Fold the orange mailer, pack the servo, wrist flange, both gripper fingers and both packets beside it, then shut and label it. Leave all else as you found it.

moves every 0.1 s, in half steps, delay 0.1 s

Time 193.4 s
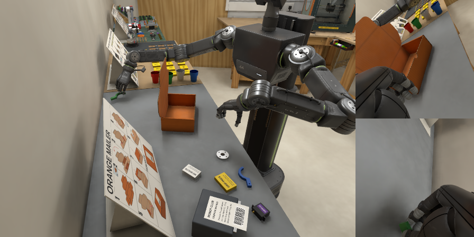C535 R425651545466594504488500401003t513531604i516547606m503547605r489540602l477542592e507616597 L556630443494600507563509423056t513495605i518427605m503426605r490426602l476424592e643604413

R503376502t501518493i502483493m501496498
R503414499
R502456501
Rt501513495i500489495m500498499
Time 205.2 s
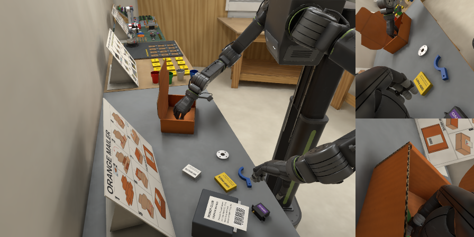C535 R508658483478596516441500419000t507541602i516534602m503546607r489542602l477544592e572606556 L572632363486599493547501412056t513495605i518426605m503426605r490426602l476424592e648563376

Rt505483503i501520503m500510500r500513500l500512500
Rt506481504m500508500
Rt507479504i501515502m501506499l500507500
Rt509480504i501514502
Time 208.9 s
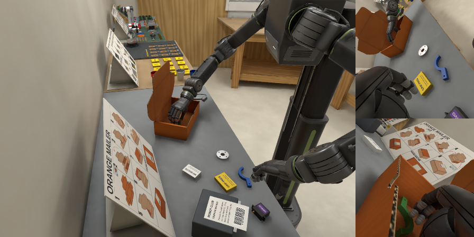C535 R504658477477592468454461420029t513519604i518562605m504561605r489561602l477563592e566599565 L571632363486599493547501412056t513495605i518426605m503426605r490426602l476424592e647563376

R477500495505504510500
R485492498506504506500
R499478502507502500500
R512462507509500494500
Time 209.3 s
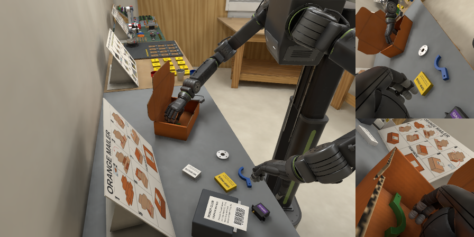C535 R499658477471592472454461420030t512518604i518561605m504561605r489561602l477563592e566600561 L571632363486599493547501412056t513495605i518426605m503426605r490426602l476424592e647563376

R515448514511500493500
R516438517512500491500
R515430521514500492500
R515426521514500492500
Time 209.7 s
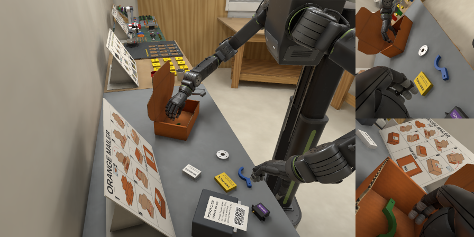C535 R501649478475594478452469418030t512518604i518561605m504561605r489561602l477563592e568601564 L571632363486599493547501412056t513495605i518426605m503426605r490426602l476424592e647563376

R515424521514500492500e479470527
R513438517511500493500
hold
R505486503
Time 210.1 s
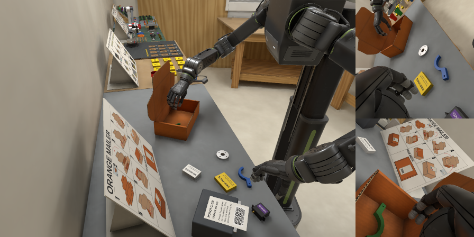C535 R504637482479597487451478416030t513518604i518561605m504561605r489561602l476563592e566597569 L571632363486599493547501412056t513495605i518426605m503426605r490426602l476424592e647563376

hold
hold
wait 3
R502498504 L505498503
hold
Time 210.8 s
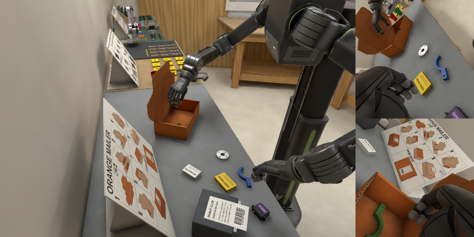C535 R504635482480597488451479415030t513518604i518561605m504561605r489561602l476563592e565596570 L571632363486599493547501412056t513495605i518426605m503426605r490426602l476424592e647563376

hold
hold
hold
R518498539507490492500
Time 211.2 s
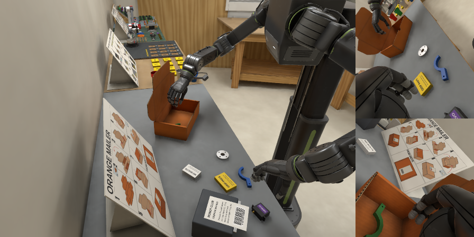C535 R504635483480597488451479415030t513518604i518561605m504561605r489561602l476563592e565596570 L572632363486599493547501412056t513495605i518426605m503426605r490426602l476424592e648563376

R537498578512480484500
R549496605517474480500
R553498609516474477500i500499500l500499500
R547510596515476479500m500499500
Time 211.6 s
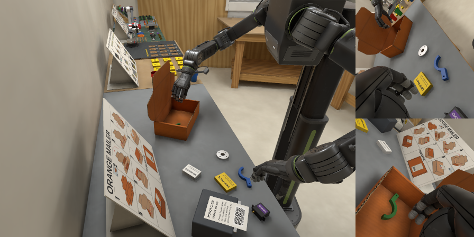C535 R510635496490599493459489409030t513518604i518561605m504561605r489561602l477563592e566591579 L571632363486599493547501412056t513495605i518426605m503426605r490426602l476424592e648563376

R538526579513480482500t500501500m500498500r500499500
R524544550509488489500t500505499i500498499m500499500
R510556525t500502500i500499500m500499500r500498500l500499500
R503562511t500503500i500498500r500499500
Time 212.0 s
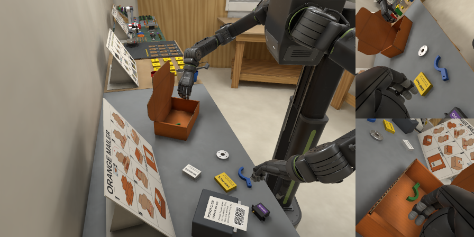C535 R517640508499600500469499405026t513521604i518559605m504560605r489560602l476562592e569587588 L572632363486599493547501412056t513495605i518426605m503426605r490426602l476424592e647563376

R501560505t501507499i500496500m500498500
R502542504t500499500i500501500m500499500
Ri500502500
hold
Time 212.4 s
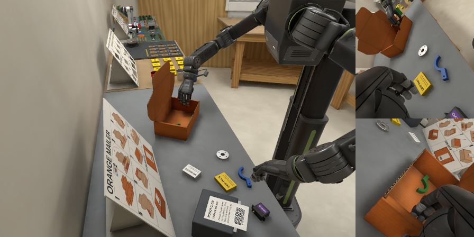C535 R517650509500600500469500405022t513523604i518557605m504558605r489559602l476561592e570590586 L571632363486599493547501412056t513495605i518426605m503426605r490426602l476424592e647563376

R502500501t500501500i500497500m500498500r500497500l500497500
Rt500504500i500496500m500496500r500495500l500495500
Ri500496500m500496500r500495500l500495500
Rt500503500i500495500m500496500r500495500l501495500
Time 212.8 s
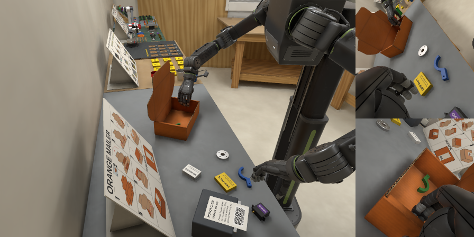C535 R517650509500600500469500405019t513523604i518556605m504556605r489556602l476558592e570590585 L572632363486599493547501412056t513495605i518426605m503426605r490426602l476424592e647563376

Rt500503500m500496500r500495500l501494500
Rt500503500i500495500m500496500r500495500l500494500
Rt500503500i500495500m500496500r500495500l500495500
Rt500503500i500495500m500496500r500495500l500495500
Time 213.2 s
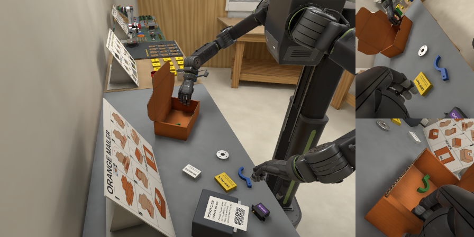C535 R517650509500600500469500405011t513527604i518550605m504551605r489550602l477551592e570590585 L572632363486599493547501412056t513495605i518426605m503426605r490426602l476424592e647563376

Rt500504500i500495500m500496500r500500499l500494500
Rt500499500i500497500m500495500r500501499
Ri500500499m500495500l500500499
Rt500508497i499496498m500500499l501498499
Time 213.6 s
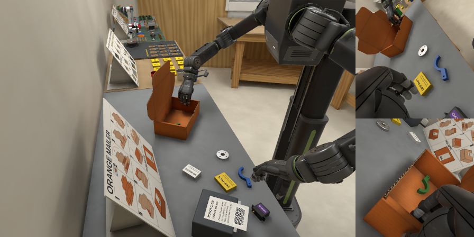C535 R517650509500600500469500405008t513526605i518546606m504546606r489549602l476546592e570590585 L572632363486599493547501412056t513495605i518426605m503426605r490426602l476424592e647563376

Rt501517495i499493497m500500498r500499500l500499500
Rt502521493i499490497m500498498l500499500
R500498504500498500500m500496498l501498500
R498498515500494500500t502517494i500489496r501499500l501497499
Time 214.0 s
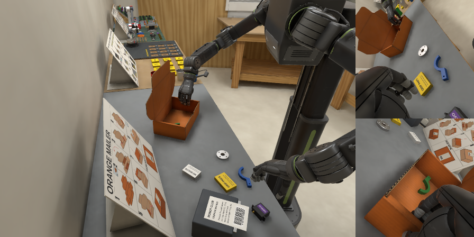C535 R517650509500600500469500405005t513529604i517546606m504547605r489548602l476546592e570590585 L572632363486599493547501412056t513495605i518426605m503426605r490426602l476424592e647563376

R496498530500488500500
R496498542500484500500t501517494i499489495r500499500
R494498545500482500500
R494500545500482500500
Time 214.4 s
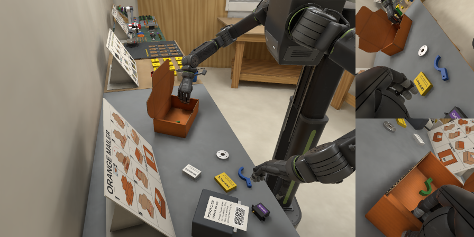C535 R516650514500600500476500403005t514529604i518546606m504547605r490547602l477545592e570589587 L571632363486599493547501412056t513495605i518426605m503426605r490426602l476424592e648563376

R492498544500484500500
R494498545500484500500
R493498542500484500500t500513496i500491497m500497499r500499500
R496500530500488500500t500504499i500497499m500499500l501500500
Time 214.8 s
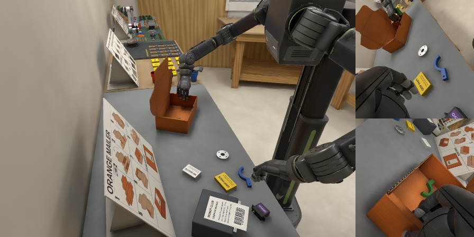C535 R514650522500600500487500401005t514529604i517547606m504547605r489547602l477544591e570587589 L572632363486599493547501412056t513495605i518426605m503426605r490426602l476424592e648563376

Rt500499500i500501500m500501500r500501500l500501500
Rt500499500m500501500r500502500l500502500
Rt500498500i500502500m500502500r500503500l499503500
Rt500498500i500502500m500503500r500504500l500503500
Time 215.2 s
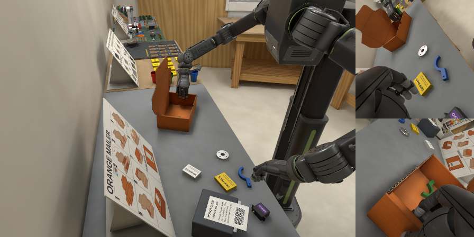C535 R513650524500600500491500400008t514527605i517549606m503548605r489548602l477545591e570587590 L572632363486599493547501412056t513495605i518426605m503426605r490426602l476424592e647563376

Rt500495500i500507500m500506500r500507500l499507500
Rt499494500i500508500m500508500r500508500l500509500
hold
Rl500507500
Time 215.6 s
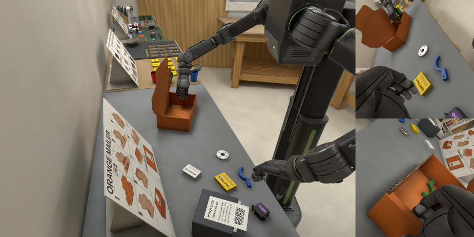C535 R513650524500600500491500400021t513522605i518556606m503555605r489556602l476554592e570587590 L572632363486599493547501412056t513495605i518426605m503426605r490426602l476424592e647563376

Rl500505500
Rm500501500
R502494501t500499500i500501499m500502500r500502500l500502500
R503470502l500502500
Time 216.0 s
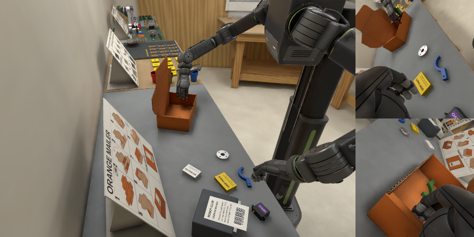C535 R513650524500600500491500400024t513521605i518558606m503557605r489558602l477560592e570587590 L572632363486599493547501412056t513495605i518426605m503426605r490426602l476424592e647563376

R503442502t500498500i500502500m500502500r500502500
R501424503t500498500i500503500m500502500r500502500l500502500
R502422501t500498500i500502500
R501446503
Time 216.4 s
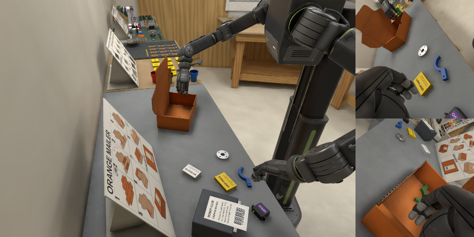C535 R513640524500600500491500400028t513519605i518560605m503560605r489560602l476562592e570584592 L572632363486599493547501412056t513495605i518426605m503426605r490426602l476424592e647563376

R502472501
hold
hold
hold
R506492518493512496500r500501500l500501500e511492516 L505534503498496499500
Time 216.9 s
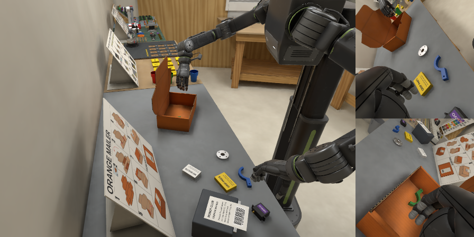C535 R513635524500600500491500400030t513518605i518561605m503561605r489561602l476562592e570581594 L571632363486599493547501412056t513495605i518426605m503426605r490426602l476424592e647563376

R509486531487526490500t500499500i500501500m500501500e525488532 L505568503498492499500
R512482542483536485500 L504592505500490500500
R513482543483538485500l500501500 L504594505499490502500
R513482543483538485500 L504588505
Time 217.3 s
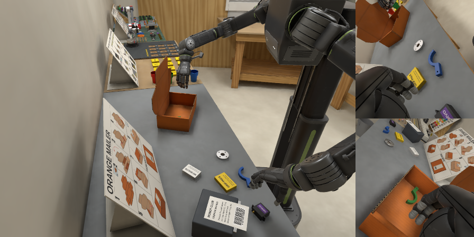C535 R515633528505600494478495403031t512518605i518561605m503561605r489562602l476563592e573580598 L572642363487599492551500414056t513495605i518426605m503426605r490426602l476424592e646566376

R512482545483538485500t500499500r500501500 L503578502e479548511
R512482542482536484500 L502564501e485560524
R512482542482536484500i500501500m500501500 L502548501t500498500i500503500m500503500r500502500l500503500e490564531
R510482541482536484500 L503528502t500493500i500509500m500508500r500508500l500508500e496546526
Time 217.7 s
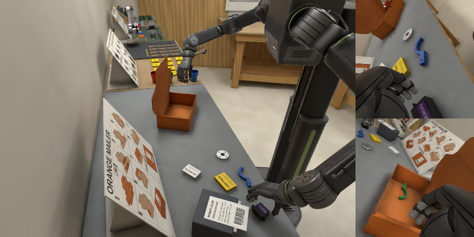C535 R517630535511598482455489411032t512517605i518562605m503561605r489562602l476564592e581577605 L572657363486599492553500415056t513495605i518426605m503426605r490426602l476424592e642576378

R508484540483538485500 L503508502t500489500i500513500m500512500r500512500l500512500
R505486538483538485500 L502482501t500489500i500511500m500512500r500512500l500510500
R503486534483538485500l500501500 L502456501t500491500i500505500m500505500r500505500l500505500
R499486532482536484500 L502422501t500500499i500501500m500500499r500506500l500504500
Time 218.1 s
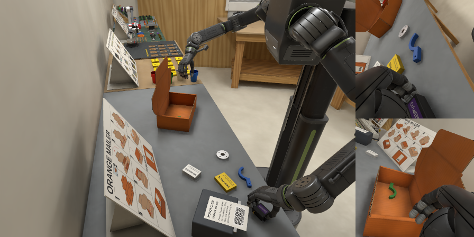C535 R518627542514594468434485426033t512517605i518562605m503562605r489563602l476564592e588574610 L572659363486599492553500415037t513487605i518437605m503437605r489437603l477436592e642581381

R496488530483536485500 L502392501t500493498i500504499m500501499r500504500
R492488528483538485500 L502374501t500486497i500507498m500503499r500502499
R492490525483538485500 L502374501t501481496i500509498m500504499r500503499e528428484
R488490523483538485500 L502412501e516444486
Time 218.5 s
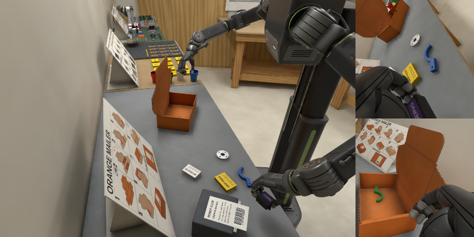C535 R517625547514588455418485445033t512517605i518562605m503562605r489563602l476564592e593572613 L572642363486599491553500415036t513487604i518439605m503438605r489439603l477440592e648572380

R486490522483538485500 Lt500481496i499510498m500506499r501502499l500502500e505470491
R484490518483538485500 L500488500t500482497i499511498
R482492517483536485500
R484492518482536487500
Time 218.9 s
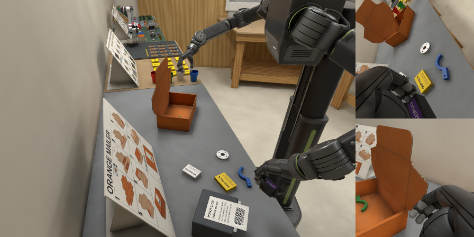C535 R514623551510582443406489467033t512517605i518562605m503562605r489563602l476565592e596570614 L572632363486599491553500415035t513486604i517439605m503439605r489439602l477442592e650565378

R484492518482538487500
R484492518483538485500
R485492517483536485500
R490494513489524491500
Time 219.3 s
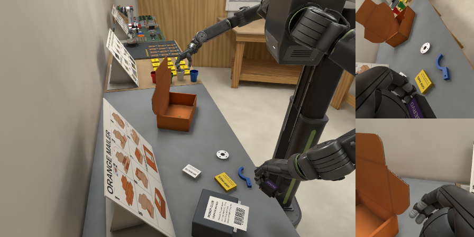C535 R511621553503574433400496491033t512517605i518562605m503562605r489563602l476565592e597568615 L572631363486599491553500415035t513486604i517439605m503439605r489439602l477442592e650565378

R496496507
R499498502
hold
hold
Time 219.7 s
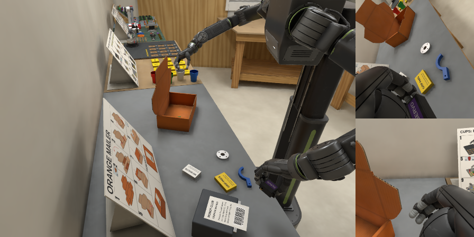C535 R509620555499571429400500502033t512517605i518562605m503562605r489563602l476565592e597567616 L572631363486599491553500415035t513486604i517439605m503439605r489439602l477442592e650565378

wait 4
Lt499481496i500510498r500501500
hold
hold
L486500543501506498500
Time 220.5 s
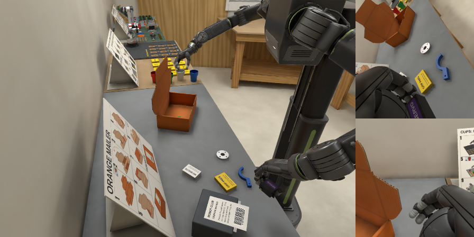C535 R509620555499571429400500502033t512517605i518562605m503562605r489563602l476565592e597567616 L572631363486599491553500415035t512486604i518439605m503439605r489438602l477442592e650565378

L469500586501510498500
L457498617502516497500
L455496625501516498500
L454496626501516498500e461494476
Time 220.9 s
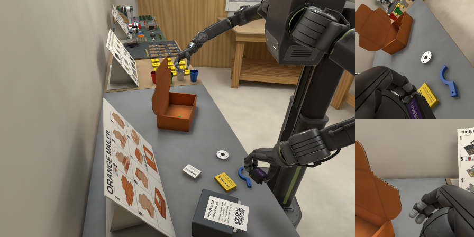C535 R509620555499571429400500502033t512517605i518562605m503562605r489563602l476565592e597567616 L566632378488599492547499412035t512486604i518439605m503439605r489438602l477442592e648564377

L455498627501516498500e449494472
L455498625502518497500e426480460
L456498623502518497500e396454448
L456496623501518498500e363436447
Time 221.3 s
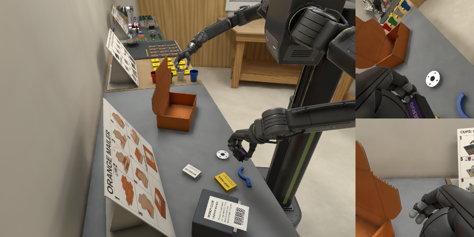C535 R509620555499571429400500502033t512517605i518562605m503562605r489563602l476565592e597567616 L558632400489599494538498407035t512486604i518439605m503438605r489438602l477442592e639562371

L456498626503516499500e339428456
L455498627504516498500t502482497m500506498e324442475
L456498630504518498500
L456498630504518498500e331484516
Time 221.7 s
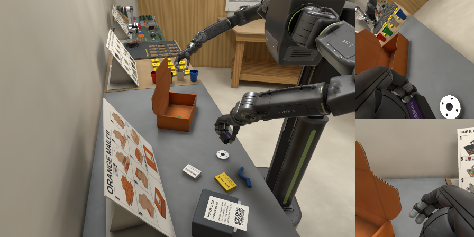C535 R509620555499571429400500502033t512517605i518562605m503562605r489563602l476565592e597567616 L549632422490599495528498404035t512486604i518439605m503439605r489438602l477442592e612550363

Re500500500 L457498628504518498500e345506532
L456498630504516498500e356520544
L458498631504516498500e364530558
L456496630503516499500e369526570
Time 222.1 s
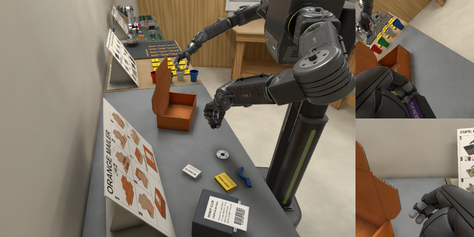C535 R509620555499571429400500502033t512517605i518562605m503562605r489563602l476565592e597567616 L541632445492600497518498402035t513486604i518439605m503439605r489438602l477442592e583549367

L455496627503516499500
L455496627503518499500
L454498626501518498500
L454498626501516498500
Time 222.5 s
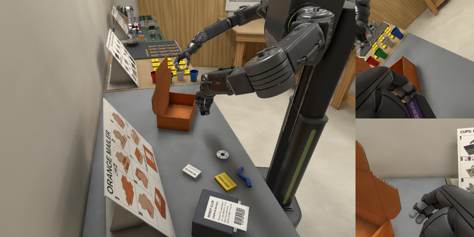C535 R509620555499571429400500502033t512517605i518562605m503562605r489563602l476565592e597567616 L533632467494600498507499400035t513486605i518439605m503439605r489438602l477442592e561553381

L455498625501516498500e413510609
L456496626503516499500e424510613
L455496625503516499500
L454496626503516499500
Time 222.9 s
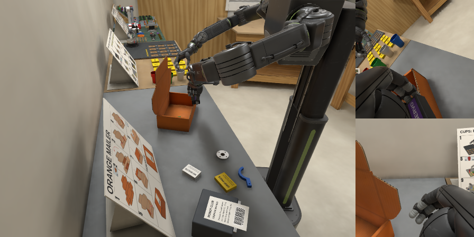C535 R509620555499571429400500502033t512517605i518562605m503562605r489563602l476565592e597567616 L525632490496600499496499400035t513486605i518439605m503439605r489438602l477442592e544556400

L458502619503516499500
L471532583
L488566539e497552559
L498588508e508554533
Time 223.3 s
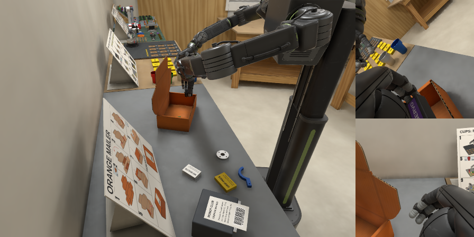C535 R509620555499571429400500502033t512517605i518562605m503562605r489563602l476565592e597567616 L518635509497600500488499401035t513486605i518439605m503439605r489438602l477442592e537561420

L501592498
L502588497
L503578499
L501562498
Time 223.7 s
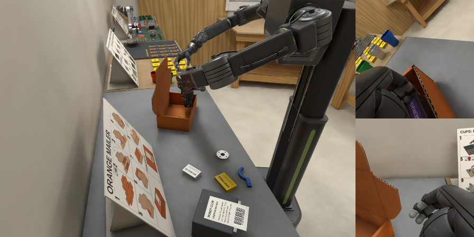C535 R509620555499571429400500502033t512517605i518562605m503562605r489563602l476565592e597567616 L518651509497600500488500401035t513486605i518439605m503439605r489438602l477442592e539571425

L501546498t500486498i500508499m500504499
L501526498t500495500i500503500m500502500r500501500
Lt500501500i500499500m500499500r500499500l500499500
Lt500501500r500498500l500498500
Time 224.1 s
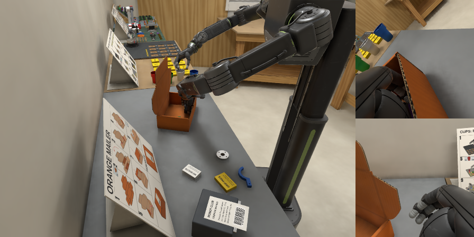C535 R509620555499571429400500502033t512517605i518562605m503562605r489563602l476565592e597567616 L517659509496600500488500401036t513488605i518438606m503439605r489439602l477442592e542578428

Lt500501500i500498500m500498500r500497500l500497500
Lt500502500i500498500m500497500r500497500l500497500
Lt500505500i500494500m500493500r500493500l500493500
Lt500504500i500494500m500493500l501491500
Lt500501500
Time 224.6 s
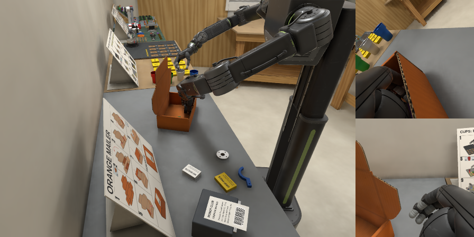C535 R509620555499571429400500502033t512517605i518562605m503562605r489563602l476565592e597567616 L517659509496600500488500401043t513491605i518435606m503434605r489434602l477437592e542578428

Ll500495500
Ll500496500
Lm500499501
Ll500499500
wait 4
L502498497
hold
hold
hold
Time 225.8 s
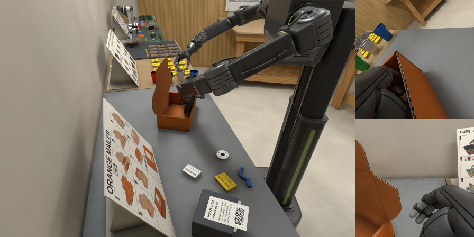C535 R509620555499571429400500502033t512517605i518562605m503562605r489563602l476565592e597567616 L517659509496600500488500401049t513492605i518431606m503429606r489430602l477427592e542578428

L502470497
L500444496t500498500i500501500m500502500r500501500l500502500e483460485
L493444489501488498500t500496500i500502500
L487466483501474498500t500499500m500503500r500502500l500501500
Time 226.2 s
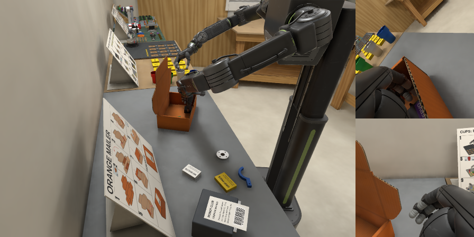C535 R509620555499571429400500501033t512517605i518562605m503562605r489563602l476565592e597567616 L517654509496600500489500401048t513491605i518431606m503430606r489430602l477429592e540575426

L481486477499464497500t500498500i500502500r500502500l500502500
L481494474501460498500t500493499i500504499m500503499r500503500l500503500
L481498474501460498500t500500499i500501500m500501500
L481498474501460498500t500495500i500503500m500503500r500503500l500503500
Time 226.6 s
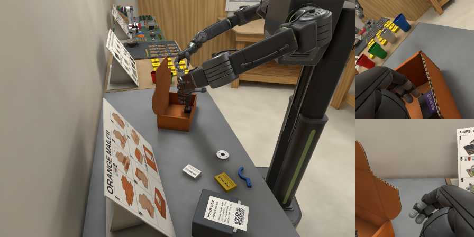C535 R509620555499571429400500501033t512517605i518562605m503562605r489563602l476565592e597567616 L514651505497600500510500401039t513486604i518435605m503433605r489433602l477432592e539569423

L481498474501458498500t500499500l500500499
L482500472501458498500t500496500m500501499r500503500l500503500
L481500474501458498500t500492499i500505499m500503499
L481500474500458500500t500501500i500501500m500501500r500504500l500504500
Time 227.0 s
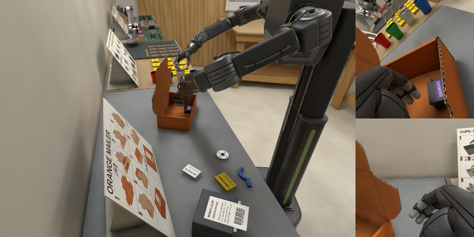C535 R509620555499571429400500502033t512517605i518562605m503562605r489563602l476565592e597567616 L510651500499600500535500406035t513483604i518437605m503435605r489436602l477434592e540570418

L479498473500458500500t500497500i500502500m500502500
L477500472500458500500t500500501l500501500e519524481
L477502472501458498500t500499500i499500500r500502500l500502500
L479508473501460498500t500495499i500503500m500502500
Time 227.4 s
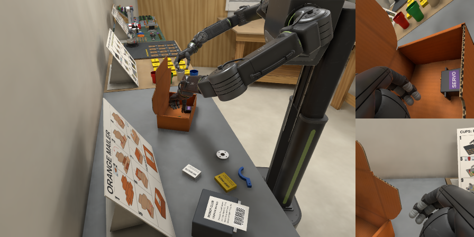C535 R509620555499571429400500502033t512517605i518562605m503562605r489563602l476565592e597567616 L506651496500600500558500419029t513481604i518439605m503438605r489439602l477437592e544575414

L482518475500470500500t500499500i500502500m500504500
L489530479500482500500t500496500m500501500
L493538484t500502500m500501500
L495538490t500502500m500501500
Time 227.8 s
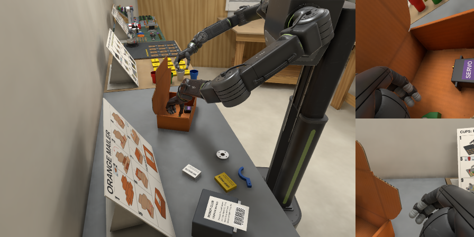C535 R509620555499571429400500502033t512517605i518562605m503562605r489563602l476565592e597567616 L502655492501600500572499430024t513478604i518441605m503440605r489441602l477439592e547579413

L497528493
hold
hold
Lt500498500i500502500m500502500r500503500l500503500
